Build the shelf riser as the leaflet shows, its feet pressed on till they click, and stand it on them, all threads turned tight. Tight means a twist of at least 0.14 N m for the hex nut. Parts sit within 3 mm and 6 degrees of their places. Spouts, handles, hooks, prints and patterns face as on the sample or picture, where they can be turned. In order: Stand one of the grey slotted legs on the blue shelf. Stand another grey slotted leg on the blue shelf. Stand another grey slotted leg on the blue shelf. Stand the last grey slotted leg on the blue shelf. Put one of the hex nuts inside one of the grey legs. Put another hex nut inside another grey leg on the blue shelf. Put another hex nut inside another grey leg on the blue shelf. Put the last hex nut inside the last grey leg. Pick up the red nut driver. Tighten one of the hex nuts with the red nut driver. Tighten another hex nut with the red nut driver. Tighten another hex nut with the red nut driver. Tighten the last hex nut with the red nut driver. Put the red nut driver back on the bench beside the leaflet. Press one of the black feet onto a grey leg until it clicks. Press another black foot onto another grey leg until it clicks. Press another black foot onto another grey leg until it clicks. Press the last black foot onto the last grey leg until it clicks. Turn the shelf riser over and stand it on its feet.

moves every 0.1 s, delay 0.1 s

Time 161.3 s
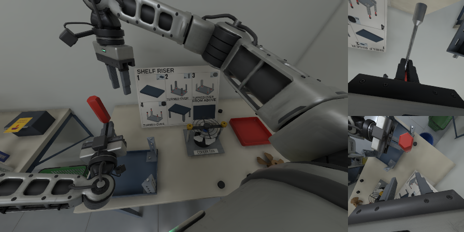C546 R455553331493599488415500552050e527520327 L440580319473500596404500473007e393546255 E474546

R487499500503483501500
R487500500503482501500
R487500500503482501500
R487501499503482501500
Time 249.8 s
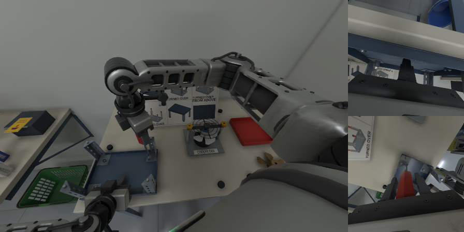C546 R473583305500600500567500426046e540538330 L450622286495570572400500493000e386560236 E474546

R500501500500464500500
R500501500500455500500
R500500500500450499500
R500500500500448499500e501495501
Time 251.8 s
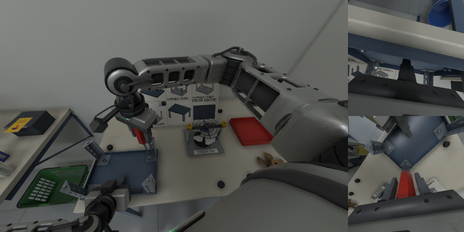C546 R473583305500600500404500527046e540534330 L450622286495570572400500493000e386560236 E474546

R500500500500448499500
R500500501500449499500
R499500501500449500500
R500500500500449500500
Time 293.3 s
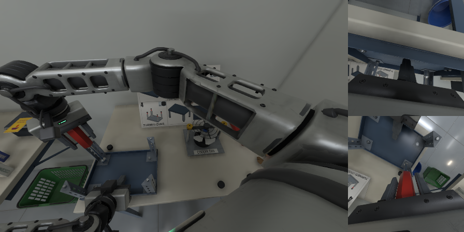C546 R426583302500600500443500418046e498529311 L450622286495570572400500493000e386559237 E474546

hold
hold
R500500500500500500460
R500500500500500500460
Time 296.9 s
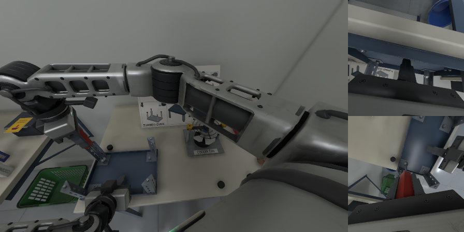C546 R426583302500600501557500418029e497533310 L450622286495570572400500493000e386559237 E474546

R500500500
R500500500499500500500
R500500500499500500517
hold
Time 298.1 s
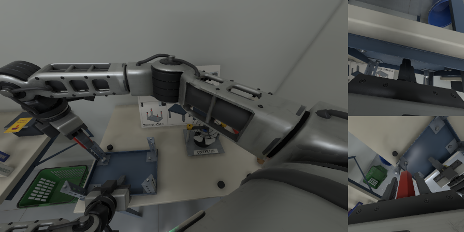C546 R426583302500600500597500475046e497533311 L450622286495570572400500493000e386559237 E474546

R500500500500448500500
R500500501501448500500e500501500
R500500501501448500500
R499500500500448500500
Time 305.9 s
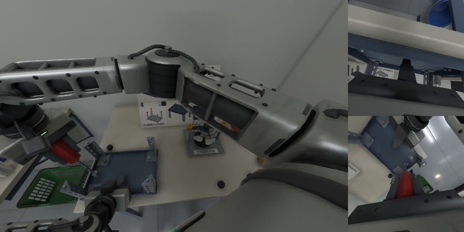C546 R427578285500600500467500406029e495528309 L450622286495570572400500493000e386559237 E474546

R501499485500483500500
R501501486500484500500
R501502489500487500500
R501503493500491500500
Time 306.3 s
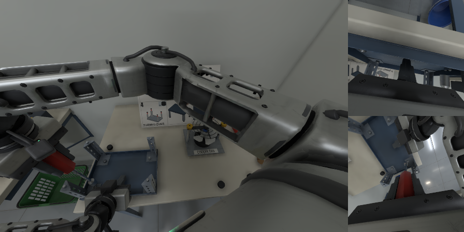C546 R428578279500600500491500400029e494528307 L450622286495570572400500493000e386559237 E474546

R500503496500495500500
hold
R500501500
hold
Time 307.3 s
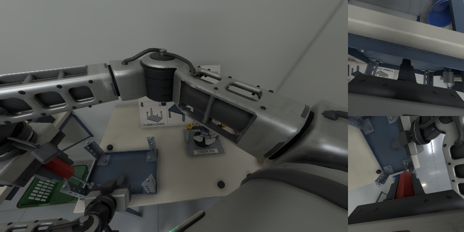C546 R428580277500600500498500400029e494529307 L450622286495570572400500493000e386559237 E474546

R500504500
R500504501
R500504501
hold
R500505501
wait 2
R500502501
R500501501
R500500501
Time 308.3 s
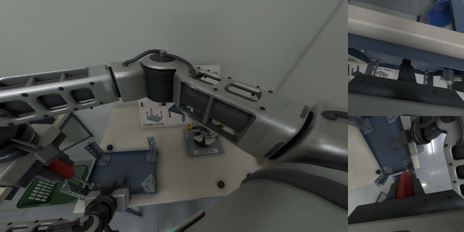C546 R428580277500600500498500400029e494529307 L450622286495570572400500493000e386559237 E474546

R500500501500504499500
R500500501500523499500
R500500500500543500500
R500500500500552500500
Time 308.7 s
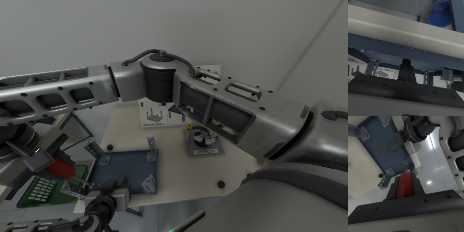C546 R428580277500600500464500407029e494529307 L450622286495570572400500493000e386559237 E474546

R500500500500553500500
R500500500500553499500
R500501500500554499500
R500501501500554500500
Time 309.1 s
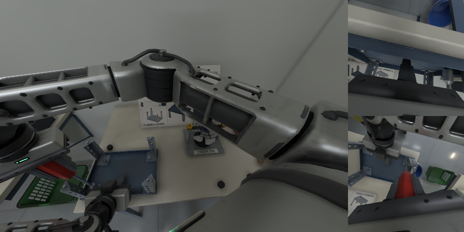C546 R428580277500600500404500472029e493529307 L450622286495570572400500493000e386559237 E474546

R500501501500554500500e500503501
R500501501500554499500
R500501500500552499500
R500501500500542499500
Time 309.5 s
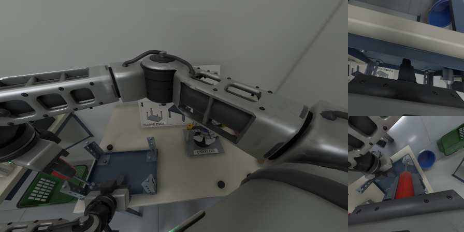C546 R428580277499600500413500549029e494530307 L450621286495570572400500493000e386559237 E474546

R500502500500531499500
R500502501500527499500
R501503501500526499500
R501503501500526499500
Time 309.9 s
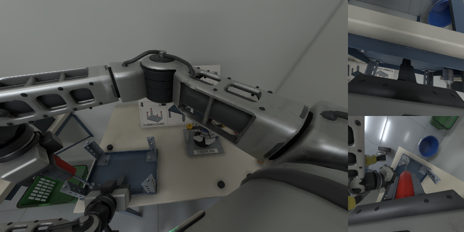C546 R428580277499600500436500577029e494530307 L450622286495570572400500493000e386559237 E474546

R501504500500524499500
R500504500500515499500
hold
hold
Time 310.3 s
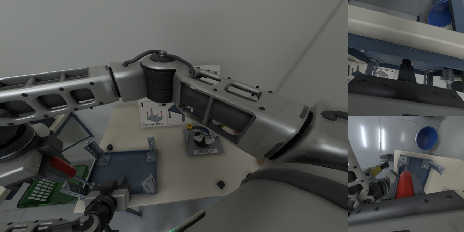C546 R427580277499600500456500590029e493529307 L450622286495570572400500493000e386559237 E474546

R501502501
R501500501
hold
R500500500500503499500
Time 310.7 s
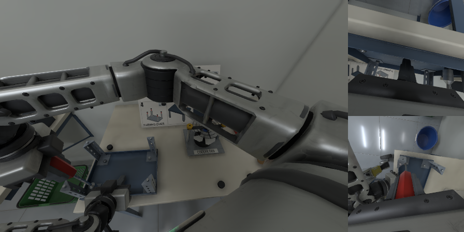C546 R428580277499600500456500590029e494529307 L450621286495570572400500493000e386559237 E474546

R500500500500523499500e498504497
R499500500500543499500
R500500500500552499500
R501500499500553499500
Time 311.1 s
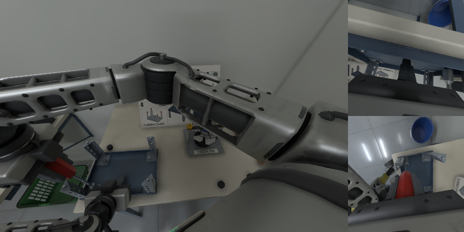C546 R428580277500600500509500600029e493530307 L450621286495570572400500493000e386559237 E474546

R502500500500553499500
R501501501500554499500
R500501501500554500500
R500501502500554500500
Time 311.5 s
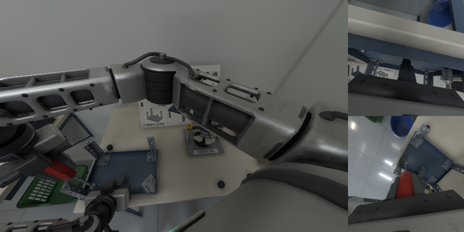C546 R428580277500600500585500553029e494531307 L450621286495570572400500493000e386559237 E474546

R499501502500554500500
R499501501500552499500
R499502500501542499500e499504498
R500502499501532499500
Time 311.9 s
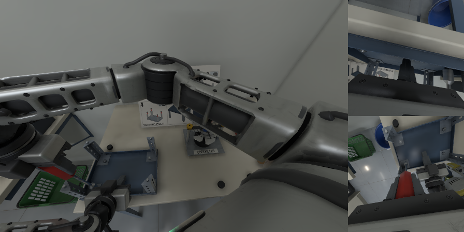C546 R428580278500600500600500491029e493531307 L450621286495570572400500493000e386559237 E474546

R501503500500527500500
R501503500500526500500
R500504500500526499500
R500504500500524499500
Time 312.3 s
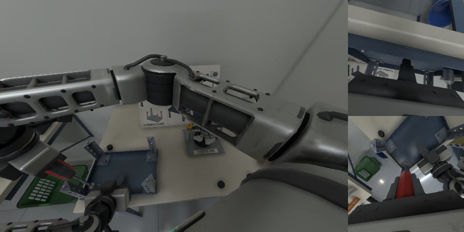C546 R428580277500600501586500448029e493532307 L450621286495570572400500493000e386559237 E474546

R500504501499514499500
R500504501499505499500
hold
hold
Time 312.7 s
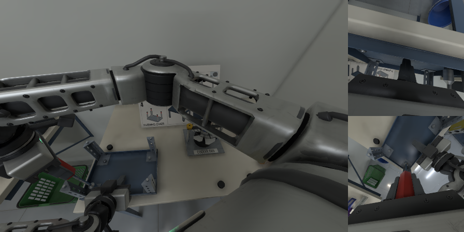C546 R428580278500600500580500440029e493532307 L450621286495570572400500493000e386559237 E474546

R501500500500499500500
R501496500500496500500
R500495500500484499500
R499497500500470500500
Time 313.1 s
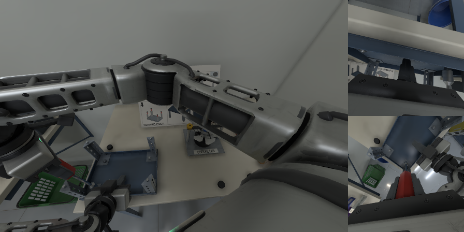C546 R428579277501600500589500455029e493531307 L450621286495570572400500493000e386559237 E474546

R499499500500459500500
R500500500500453500500
R500500500500450500500
R500500500500449500500
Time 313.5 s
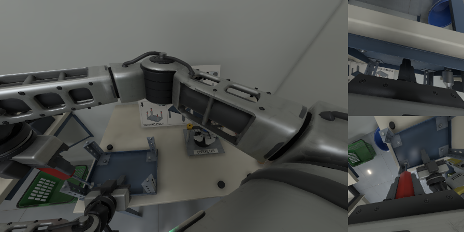C546 R428579277500600500597500525029e493530307 L450621286495570572400500493000e386559237 E474546

R500499501500449500500
R500499501500449500500
R500500500500450500500
R500500500500450500500
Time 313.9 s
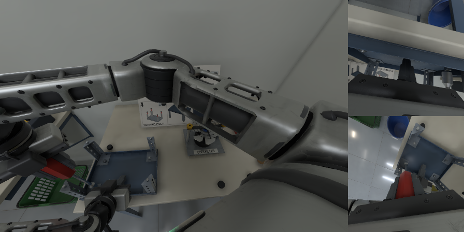C546 R428579277500600500551500586029e493529307 L450621286495570572400500493000e386559237 E474546

R499500500500449500500
R499500500500449500500
R500500500499449500500e499502500
R500500500499449500500
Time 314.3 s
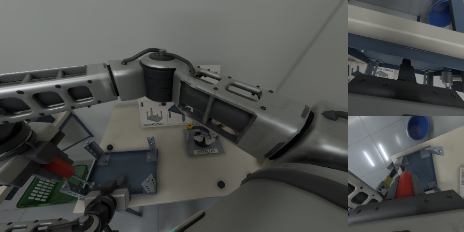C546 R428579277500600500486500599029e493529307 L450621286495570572400500493000e386559237 E474546

R500500501500449500500
R500500501500449500500
R500500500500449500500
R500500500500449500500
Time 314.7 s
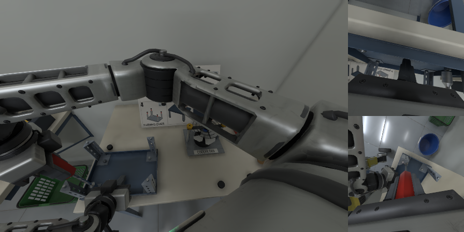C546 R428579277500600500420500560029e494529307 L450621286495570572400500493000e386559237 E474546

R499500500500449500500
R499499500500449500500
R500499500500449500500
R500500500500449500500
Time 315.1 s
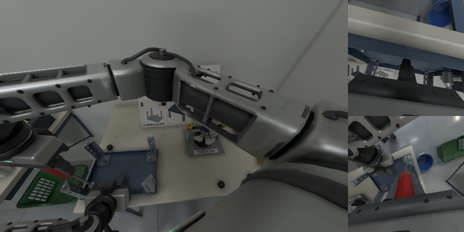C546 R428579277500600500403500477029e493528307 L450621286495570572400500493000e386559237 E474546

R500500501500450500500
R500500501500450500500
R500500500500449500500
R500500500500449500500
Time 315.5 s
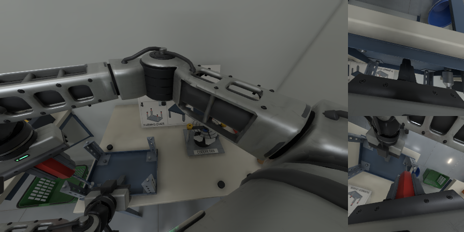C546 R428579277500600500439500421029e494528307 L450621286495570572400500493000e386559237 E474546

R500500500500449500500e498503499
R500500501500450500500
R500500500500458500500
R500499500500468500500
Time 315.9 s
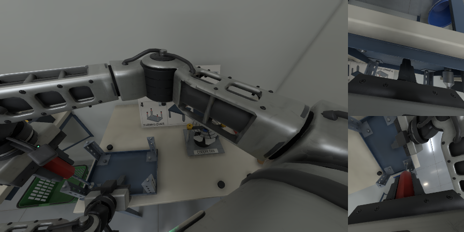C546 R428579277500600500506500400029e494529307 L450622286495570572400500493000e386559237 E474546

R499499500500482500500
R499500501500494500500
hold
R500500500
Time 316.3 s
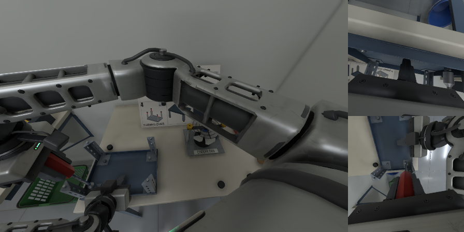C546 R428579277500600500523500403029e494529307 L450622286495570572400500493000e386559237 E474546

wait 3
R500501501
R500503501
R500503500
R500503500
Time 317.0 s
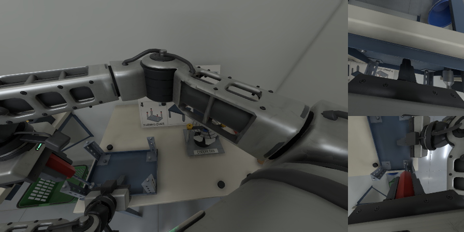C546 R428580277500600500522500403029e494529307 L450622286495570572400500493000e386559237 E474546

hold
hold
hold
R500500501500503500500
R501500501500522500500
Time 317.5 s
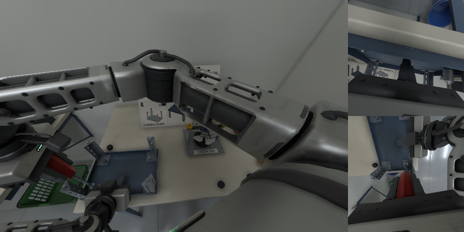C546 R428580277500600500521500402029e494529307 L450622286495570572400500493000e386559237 E474546

R501500501500543500500
R500500501500552499500
R499500500500554499500
R499500500500554500500
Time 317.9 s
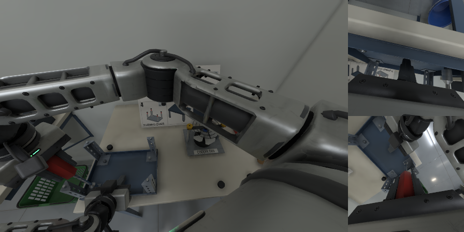C546 R428580277500600500441500419029e494529307 L450622286495570572400500493000e386559237 E474546

R499501500500554500500e499503500
R499501500500554500500
R499501499500554500500
R500501500500553500500
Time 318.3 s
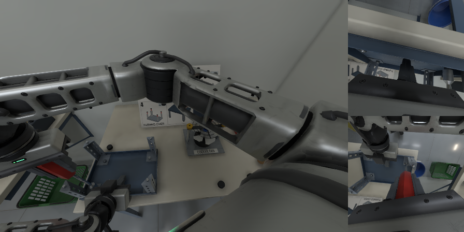C546 R428580277500600500401500488029e494530307 L450621286495570572400500493000e386559237 E474546

R501501500500551500500
R501501500500542499500
R500501501500532499500
R500501501500527499500e500504499
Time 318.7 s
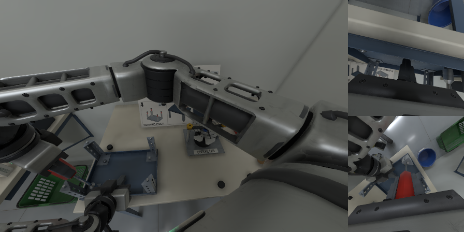C546 R428580277499600500409500541029e494530307 L451621286495570572400500493000e386559237 E474546

R500501501500526499500
R501501501500526499500
R501502500500524499500
R501501500501515499500
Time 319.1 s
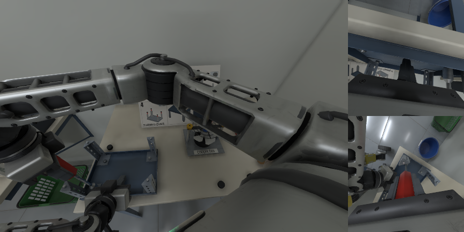C546 R428581277499600500433500574029e494531307 L450622286495570572400500493000e386559237 E474546

hold
R500500501
R500500501500500499500
hold
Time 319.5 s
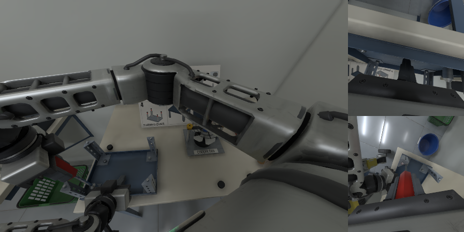C546 R428581277499600500435500576029e494531307 L450622286495570572400500493000e386559237 E474546

hold
R501502501
R501503501
R500503501
R500502500
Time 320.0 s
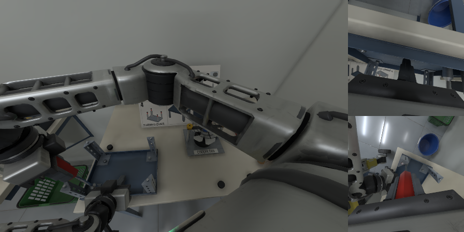C546 R428582277499600499435500576029e494532307 L450622286495570572400500493000e386559237 E474546

R501502500501502499500
R501501501500514499500
R501500501500528499500
R500500501500539499500
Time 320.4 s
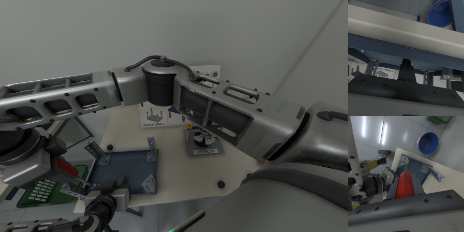C546 R428583277499600499453500588029e494532307 L450622286495570572400500493000e386559237 E474546

R500500500500546499500
R501500500500549499500
R501500500500549499500
R501500501500548499500
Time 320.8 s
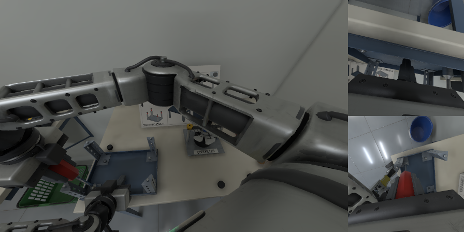C546 R428583277499600500514500599029e494532307 L450622286495570572400500493000e386559237 E474546

R500500500500548499500e497505497
R500500500500549499500
R501500500500549499500
R501500500499549499500
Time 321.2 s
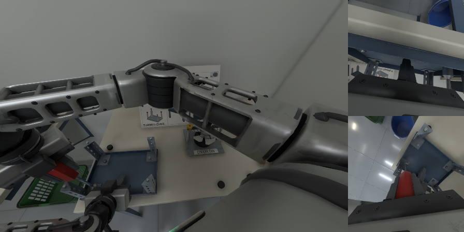C546 R428583277499600500583501556029e494534307 L450622286495570572400500493000e386559237 E474546

R500500500499549499500
R500500500499548499500
R500500500500548499500
R500500500500549499500
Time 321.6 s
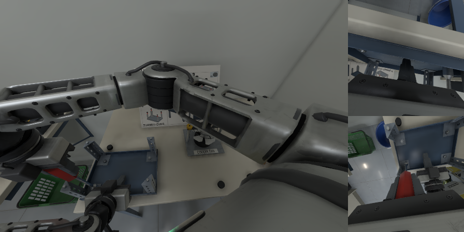C546 R428583277499600500600501495029e494535307 L450622286495570572400500493000e386559237 E474546

R501500500499548499500
R501500500499540500500
R500500500500531500500
R500500500500518499500
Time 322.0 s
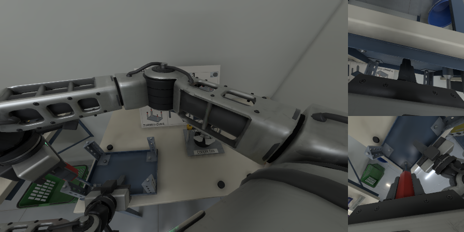C546 R428583277499600500572501431029e494535307 L450622286495570572400500493000e386559237 E474546

hold
hold
hold
hold
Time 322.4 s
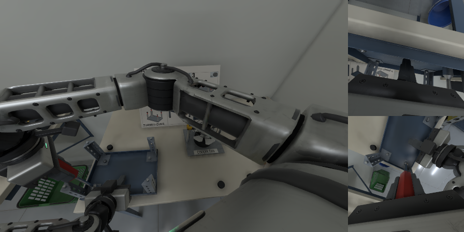C546 R428583277500600500569500427029e494535307 L450622286495570572400500493000e386559237 E474546

R500500500500500499517
hold
hold
hold
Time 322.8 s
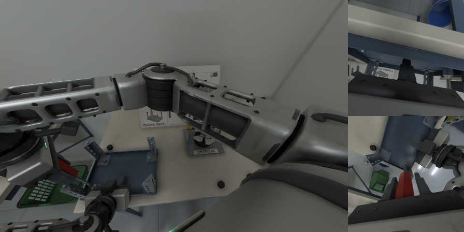C546 R428583277500600500569500427046e493535306 L450622286495570572400500493000e386559237 E474546

R500500501500492500500
R500500501500477500500
R500500500500464500500
R499500500500455500500
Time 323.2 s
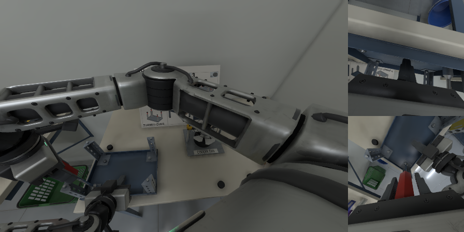C546 R428583277500600500588500452046e493535307 L450622286495570572400500493000e386559237 E474546

R499500500500450500500
R500500500500448500500
R500501500500448500500e500502500
R500501501500449500500
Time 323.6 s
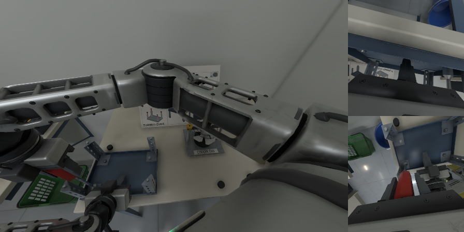C546 R428583277500600500593500537046e493534307 L450622286495570572400500493000e386559237 E474546

R500500501500449500500
R500500501500449500500
R500500500500449500500
R499500500500448500500
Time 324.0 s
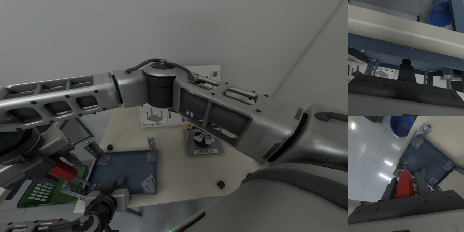C546 R428583277500600500540500592046e494533307 L450622286495570572400500493000e386559237 E474546

R499500500500448500500
R500500500500449500500
R500500500500449500500
R500500501500448500500
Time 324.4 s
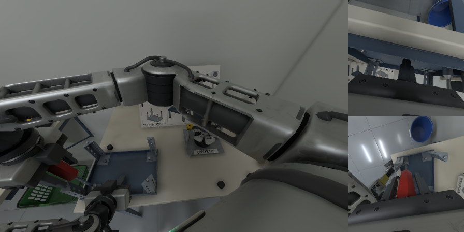C546 R428583277500600500463500593046e494532307 L450622286495570572400500493000e386559237 E474546

R500500501500448500500
R500501501500449500500
R500501500500449500500
R499500500500449500500
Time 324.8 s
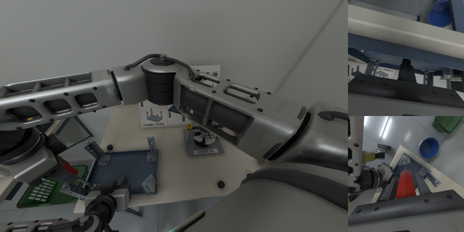C546 R428583277500600500408500539046e494531307 L450622286495570572400500493000e386559237 E474546

R499500500500449500500e499503499
R500500500500448500500
R500500500500448500500
R500500501500449500500
